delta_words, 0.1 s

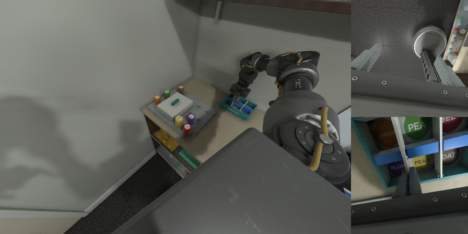R 418 568 621, 0 100 0, 72 0 -70, 3. L -467 267 -87, 0 100 0, 83 0 56, 110. Base. Head -34 50. Camera 636, 0 77 64, 100 0 0

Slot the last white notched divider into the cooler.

R down 19 tipaway 0 close 3 L right 0 B500500500
